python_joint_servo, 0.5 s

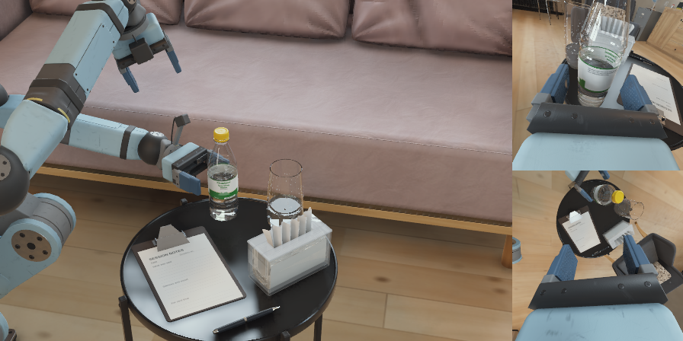R joints 62 1 -68 96 -131 96 142, 525 140 900, 26 23 -94, 83 45 33, 76. L joints -3 1 4 81 109 -33 69, 592 247 600, 89 -45 0, -45 -89 0, 84. Torso joints 202. Camera 986 -1052 1563, -18 80 -57, 98 22 0
right.servo_j([1.081, 0.013, -1.195, 1.668, -2.292, 1.674, 2.475])
right.gripper.move(0.076)
left.servo_j([-0.046, 0.018, 0.075, 1.420, 1.899, -0.576, 1.213])
left.gripper.move(0.084)
torso.move(0.202)

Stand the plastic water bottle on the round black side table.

right.servo_j([1.071, 0.008, -1.185, 1.668, -2.303, 1.682, 2.467])
left.servo_j([-0.215, 0.106, 0.073, 1.650, 1.905, -0.547, 1.324])
